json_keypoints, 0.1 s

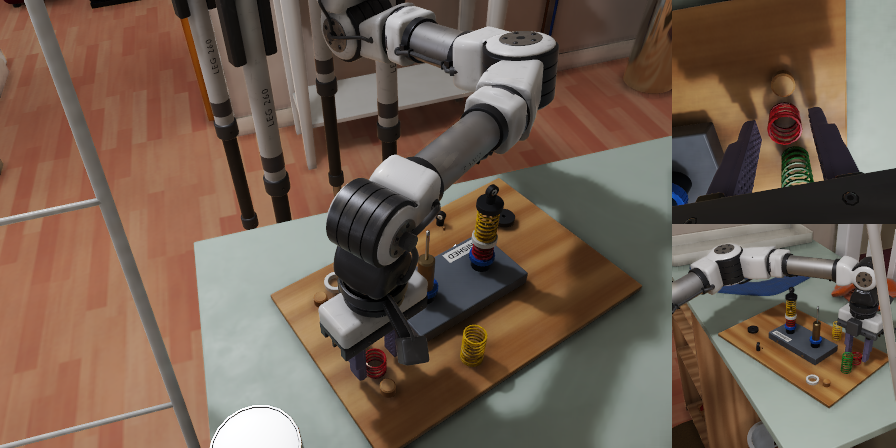R 729 -331 39, 0 -1 -100, 3 -100 1, 41. Base. Camera 1026 -535 624, -61 35 -71, 56 83 -8
{"arm": {"points": [729.3, -330.4, 159.0, 727.8, -301.1, 38.7, 729.8, -361.7, 39.3]}, "base": [0.0, 0.0, 0.000]}

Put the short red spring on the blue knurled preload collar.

{"arm": {"points": [729.2, -330.4, 159.2, 728.1, -309.1, 39.0, 729.5, -353.7, 39.4]}}
